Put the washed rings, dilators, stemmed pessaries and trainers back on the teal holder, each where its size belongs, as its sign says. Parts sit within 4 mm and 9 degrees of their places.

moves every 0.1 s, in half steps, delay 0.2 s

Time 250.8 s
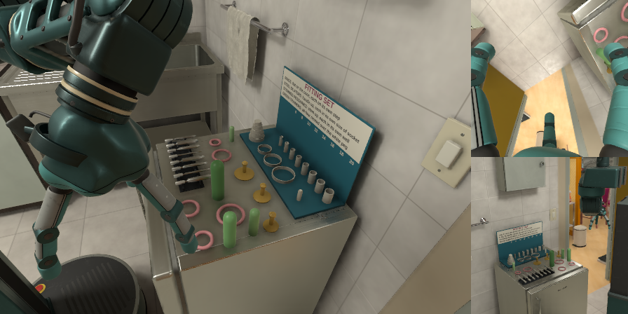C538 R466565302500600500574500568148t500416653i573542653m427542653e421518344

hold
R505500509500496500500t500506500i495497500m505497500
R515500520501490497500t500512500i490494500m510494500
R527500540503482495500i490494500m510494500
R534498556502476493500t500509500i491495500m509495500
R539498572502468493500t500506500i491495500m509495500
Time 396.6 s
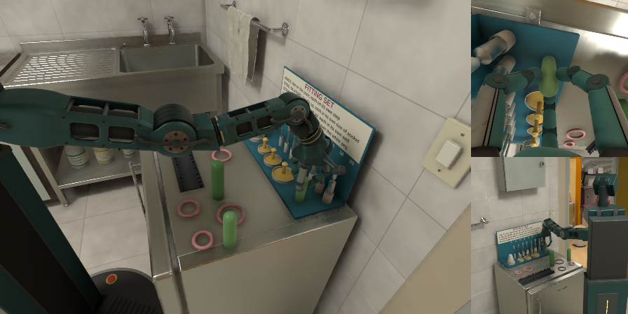C538 R549625385499600503400499501024t500479653i517510653m482510653e468572367

Rt500492500i509505500m493504500
hold
hold
hold
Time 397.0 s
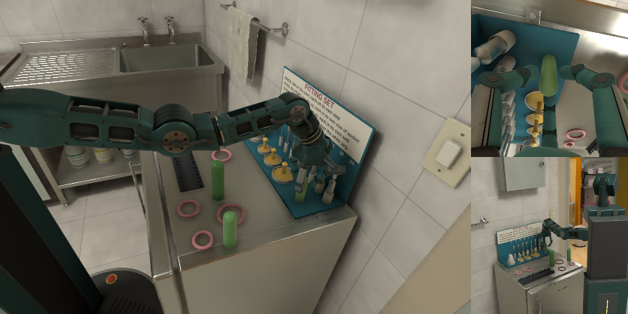C538 R549625385499600503400499501041t500471653i525514653m475514653e468572367

hold
R500496500
R500484500
R499468498
R494456495
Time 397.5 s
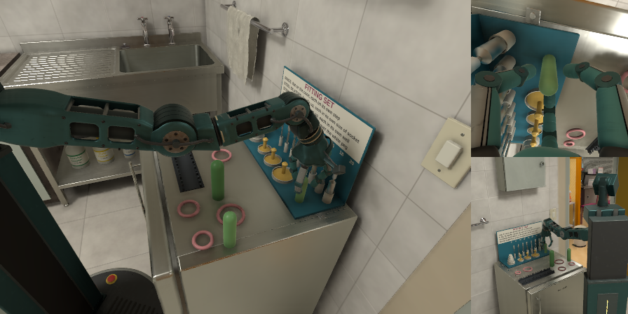C538 R549623385499600503400499501043t500470652i526515653m474515653e468571367

R486450490500502500500
R468460479500504500500
R449474466499508498500
R431482455499510498500
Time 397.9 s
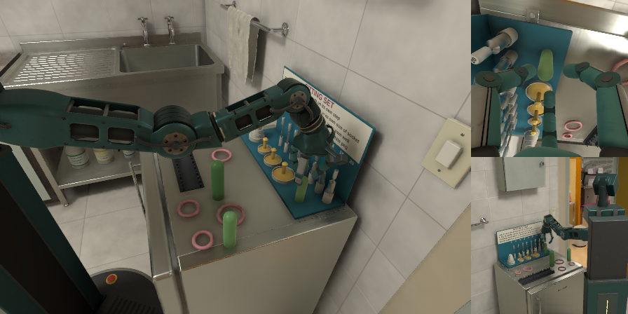C538 R546614383500600503400500503043t500470652i526515653m474515653e467575366

R419484448501512496500
R412484446501512496500
R412484446499514496500
R411484444499516496500
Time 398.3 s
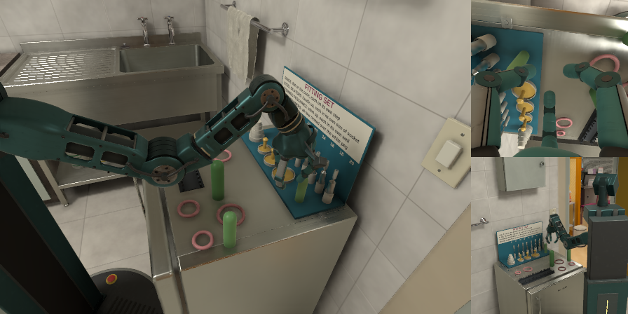C538 R530610373505600503401504511043t500470652i526515653m474515653e459594361

R411488444499516496500
R413490443500516494500
R417494442500516494500
R426504446498512494500
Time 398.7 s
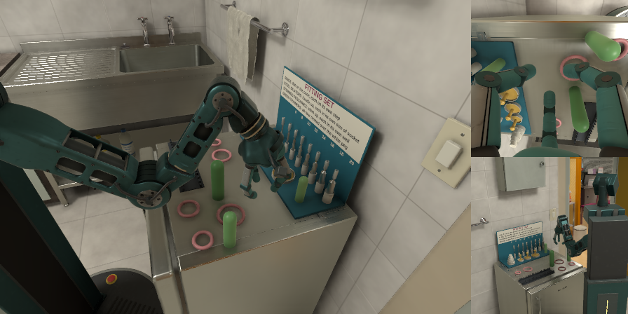C538 R512607361510599503403509522043t500470652i526515653m474515653e451605357

R436512451498510494500
R456520466499508496500
R474524479
R491516490498502501500
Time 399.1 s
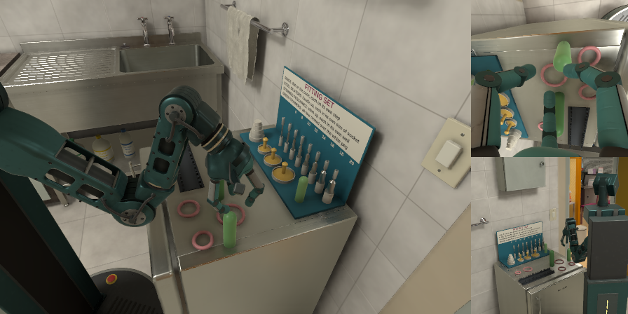C538 R499609351516599501406515530043t500470652i526515653m474515653e443613352

hold
hold
R500512500
R500526500
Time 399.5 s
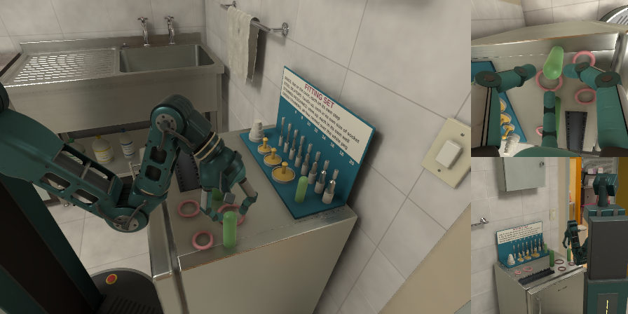C538 R498611350516599501406515530043t500470652i526515653m474515653e441615352

R500540500
R500546500
R500542500
R500532500
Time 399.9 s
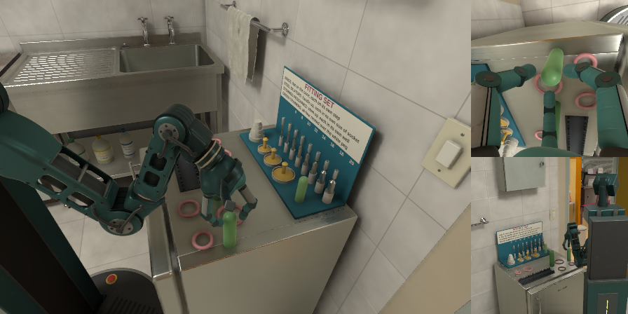C538 R498619350515599500406514530043t500470652i526515653m474515653e435619351

R500518500
hold
hold
hold
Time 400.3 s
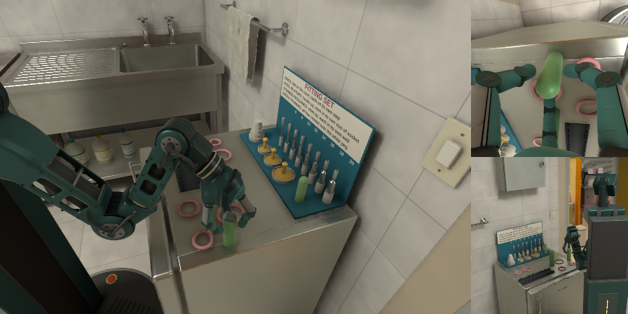C538 R498623350515599501406515530043t500470652i526515653m474515653e432621351

Rt500505500i495497500m505497500
hold
Rt500505500i495497500m505497500
Rt500505500i495497500m505497500
Rt500505500i495497500m505497500
Rt500505500i495497500m505497500
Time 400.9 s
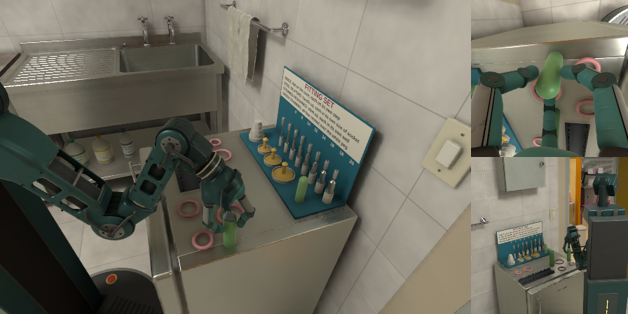C538 R498623350515599500406515530032t500476652i521512653m479512653e432621351

Rt500503499i496498498m504497498
Rt500506497i492495495m508495495
Rt500509495i488493493m512493493
hold
R501492502
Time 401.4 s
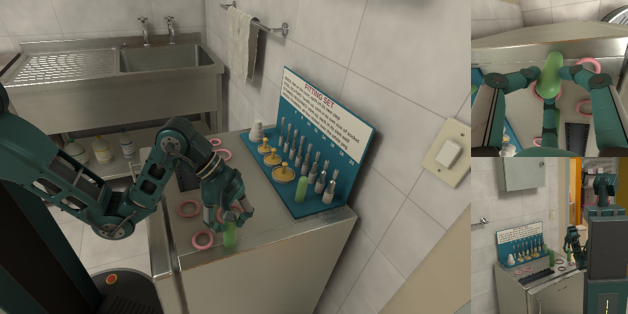C538 R498623350515599500406515530028t500478653i519511653m481511653e432621351

R503476503t500508497
R519462513500498500500
R538458526500496500500
R559458540501494502500
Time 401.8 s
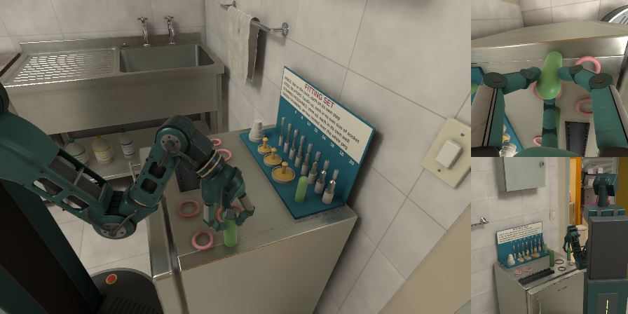C538 R498620351516599501406515530027t500478652i519511652m481511652e436618351

R573456551501494502500
R581456556500492500500
R583458558500490500500
R583458558500488500500
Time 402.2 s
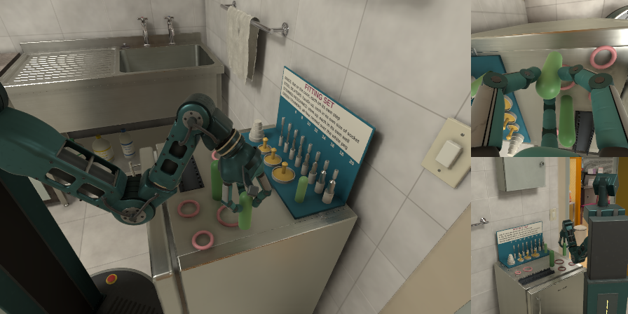C538 R513610361514599501404513525027t500478652i519511652m481511652e449607357

R583458558500488500500
R583458558500488500500
R583458558502490499500
R578460555502490499500
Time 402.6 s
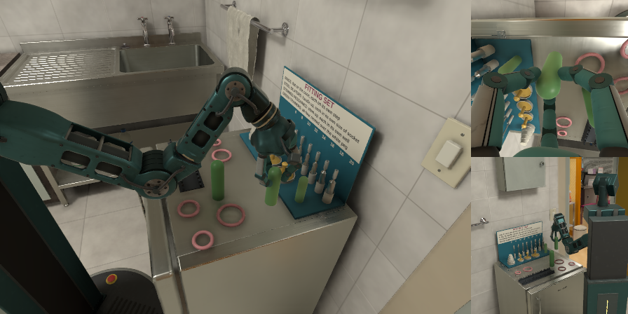C538 R529602372513599502402512518027t500478652i519511652m481511652e460591364

R572466549500492500500
R558480538499494498500
R541494529501496497500
R524504517
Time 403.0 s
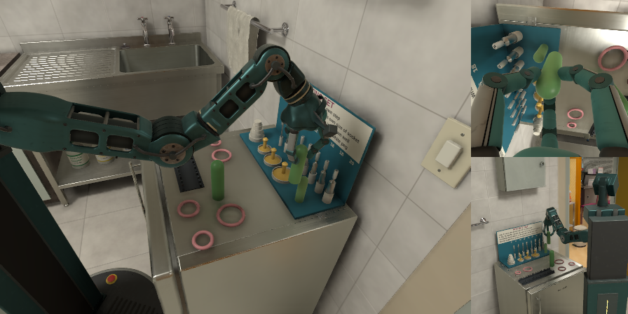C538 R544594383511599502401511512027t500478652i519511652m481511652e467573369

hold
hold
hold
R501512497501500497500
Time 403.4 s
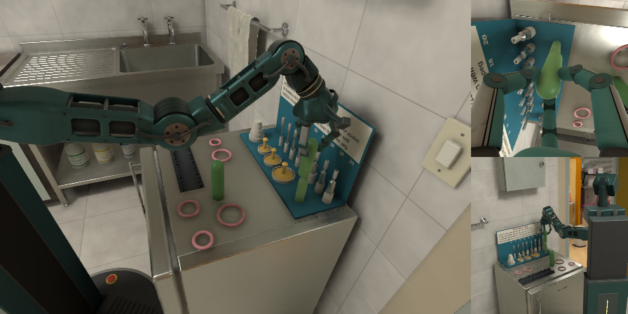C538 R549595386512599503401511510027t500478652i519511652m481511652e468569369

R503526497
R501540497
R501548497
R500560500
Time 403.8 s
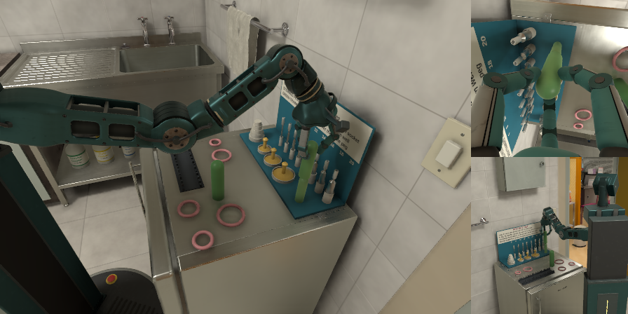C538 R549598386513599504401512510027t500478652i519511652m481511652e467573369

R500566500
R499566503
R498560501
R498548501499500498500
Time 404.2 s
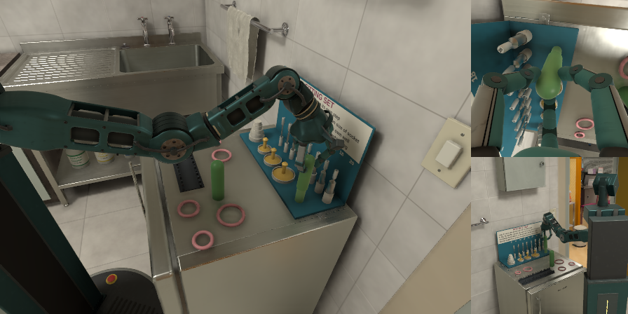C538 R549611386513599504401512510027t500478652i519511652m481511652e465580368

R500536500
R500518500
hold
hold
